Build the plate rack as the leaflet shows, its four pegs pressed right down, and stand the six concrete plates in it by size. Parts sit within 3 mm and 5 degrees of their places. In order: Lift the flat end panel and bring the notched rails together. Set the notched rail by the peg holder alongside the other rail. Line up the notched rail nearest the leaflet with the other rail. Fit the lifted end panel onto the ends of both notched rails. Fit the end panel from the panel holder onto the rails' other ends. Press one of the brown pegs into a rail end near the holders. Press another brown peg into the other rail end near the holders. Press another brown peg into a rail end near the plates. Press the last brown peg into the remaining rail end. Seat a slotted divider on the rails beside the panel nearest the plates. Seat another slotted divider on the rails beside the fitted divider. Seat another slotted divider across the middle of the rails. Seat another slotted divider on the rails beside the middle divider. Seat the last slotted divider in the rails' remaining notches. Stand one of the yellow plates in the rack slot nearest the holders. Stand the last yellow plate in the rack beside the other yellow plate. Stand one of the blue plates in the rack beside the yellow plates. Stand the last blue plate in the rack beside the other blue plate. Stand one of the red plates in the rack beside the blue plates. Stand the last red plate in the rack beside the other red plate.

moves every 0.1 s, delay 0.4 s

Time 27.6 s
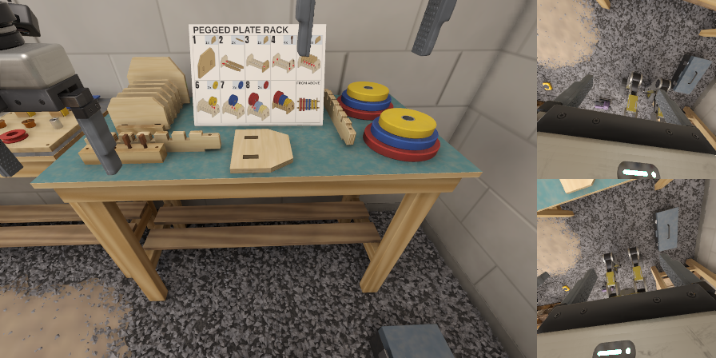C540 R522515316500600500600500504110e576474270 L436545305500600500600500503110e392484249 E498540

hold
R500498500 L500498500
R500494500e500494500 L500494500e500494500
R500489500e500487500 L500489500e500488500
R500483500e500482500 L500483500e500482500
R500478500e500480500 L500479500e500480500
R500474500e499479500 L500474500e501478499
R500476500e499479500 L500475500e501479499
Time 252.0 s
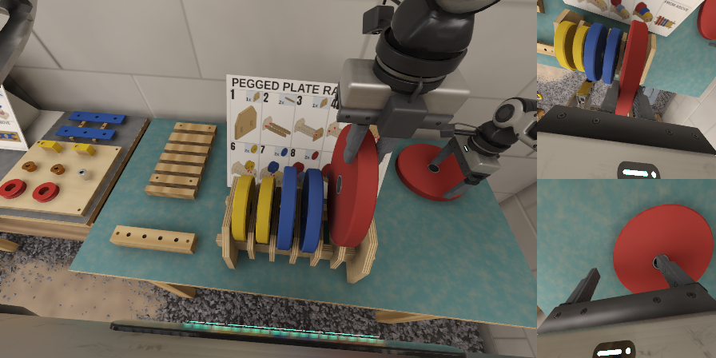C556 R615635339494600499512501599100e608557272 L531567302500600500599500489026e459504306 E504556

hold
hold
hold
hold
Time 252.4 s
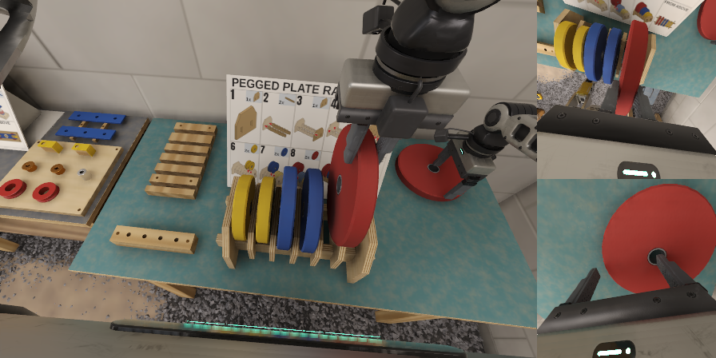C556 R618637340499600499512501599100e607558273 L531567302500600500599500489026e459504306 E504556

hold
R500500501
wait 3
R501498499500501499500 L499503499
R501497500 L499513499
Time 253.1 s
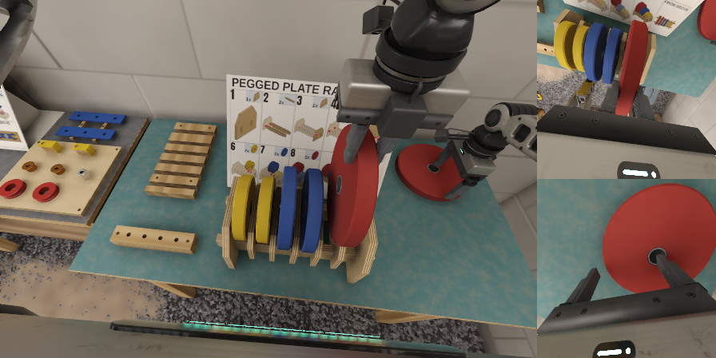C556 R618637340499600500512501599100e607558273 L531567302500600500599500489026e459504306 E504556

R501498500 L499523500e503508502
L500528500
L499530499
L499527498
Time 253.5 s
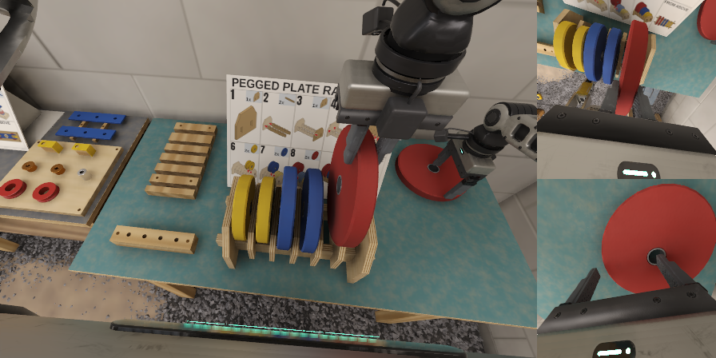C556 R618637340500600500513501599100e607558273 L531570302500600500599500489026e459506306 E504556

L500517499
L500506500
L500499500
L500497499500500500510
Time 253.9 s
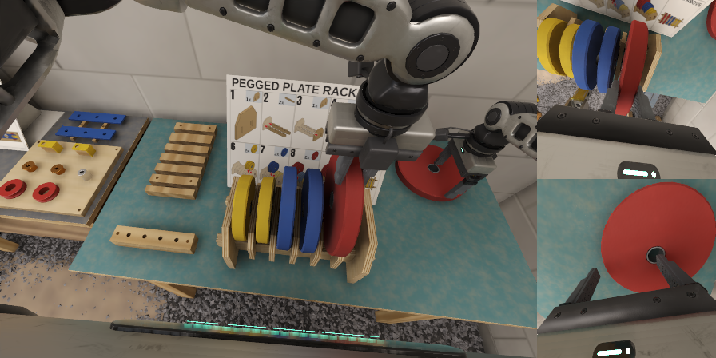C556 R618637340500600499513501599100e607558273 L531584302500600500599500489026e461513308 E504556

L500497499500500500506
hold
hold
L499501500
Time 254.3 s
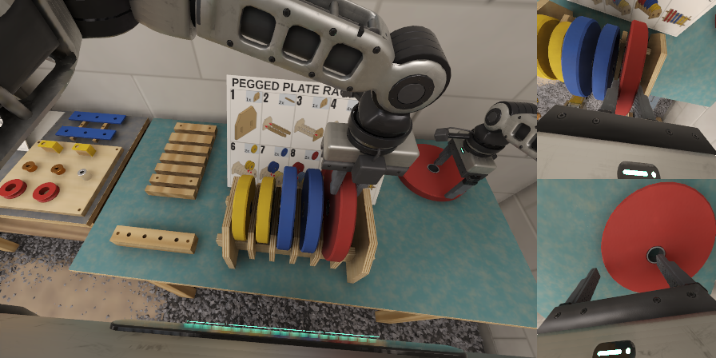C556 R618637340500600500513500599100e607558273 L531588302500600500599500490036e462514308 E504556

hold
hold
hold
R500511500
R500523500501500499500
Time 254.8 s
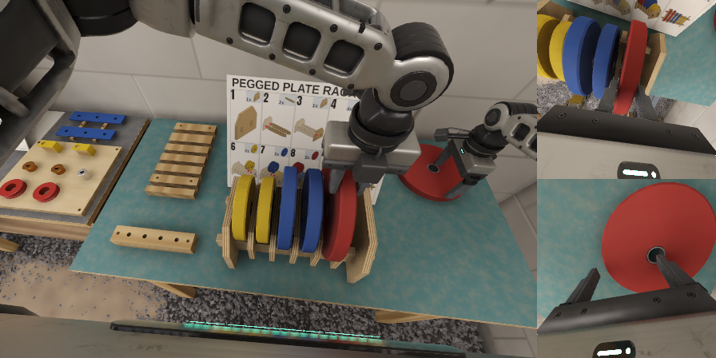C556 R618637340500600500512500599100e607558273 L531588302500600500599500489032e461514308 E504556

R500526500
R501522500
R500512500
hold
R500500500
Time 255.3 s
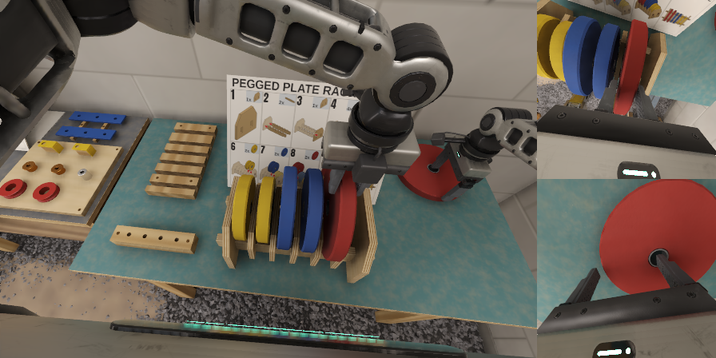C556 R618644340501600500513500599100e603561275 L531588302500600500599500489032e461514308 E504556

hold
R500500500500499500460
R500500500500499500460
R500500500500500500460
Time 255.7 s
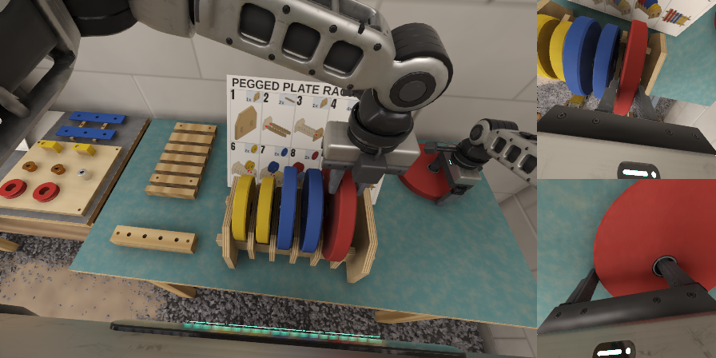C556 R618648340501600500513499599100e601563277 L531588302500600500599500489032e461514308 E504556

R500500500500500500490
R500500500500500500490
R500500500500500500490
hold
hold
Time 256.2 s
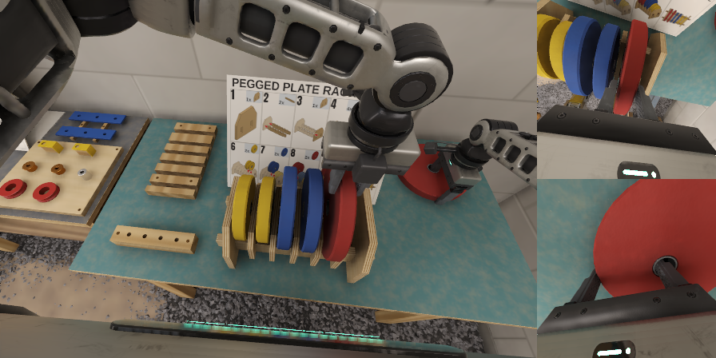C556 R619648340501600500512500599089e601563277 L531588302500600500599500489032e461514308 E504556

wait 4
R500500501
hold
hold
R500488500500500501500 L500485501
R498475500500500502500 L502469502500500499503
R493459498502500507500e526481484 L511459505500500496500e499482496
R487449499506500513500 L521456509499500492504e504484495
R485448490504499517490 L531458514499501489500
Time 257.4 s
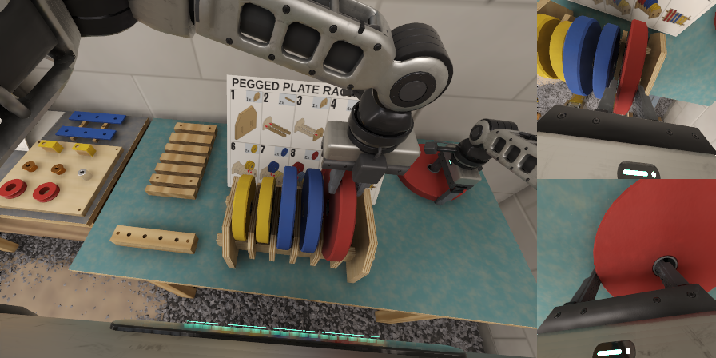C556 R618646338499600498512503599089e601562275 L531583302500600500599500489032e461513307 E504556

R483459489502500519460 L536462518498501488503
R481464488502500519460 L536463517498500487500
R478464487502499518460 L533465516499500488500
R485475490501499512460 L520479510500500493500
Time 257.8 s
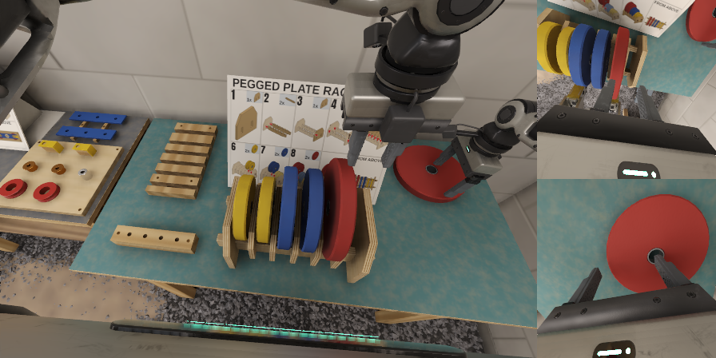C556 R613625337481598503512499599086e613555268 L542565307513599499599487489042e462507306 E504556

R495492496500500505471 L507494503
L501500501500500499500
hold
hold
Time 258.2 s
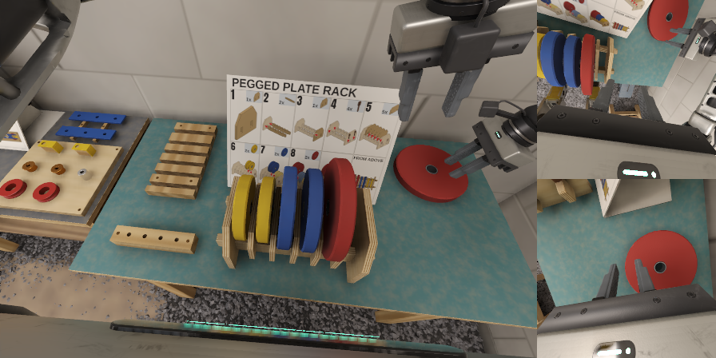C556 R606614333462592505512499599013e619551260 L552554313526597497596474489042e467506305 E504556

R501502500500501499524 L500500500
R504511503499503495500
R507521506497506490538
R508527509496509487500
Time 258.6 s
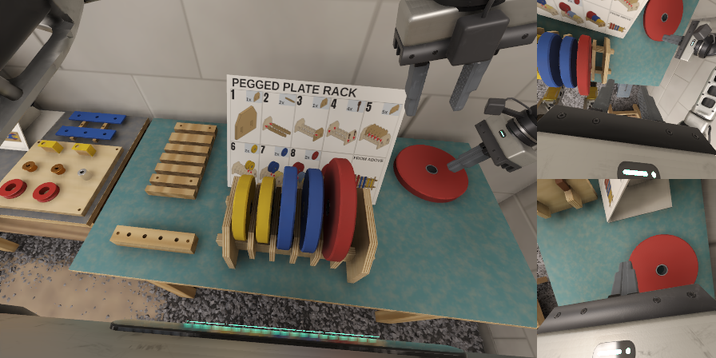C556 R606614333461592505512500599000e619551260 L553553313526596497596473489042e467506305 E504556

R509529510496510485529
R510530510496510485500
R510529509496510485519
R509525507497508487500
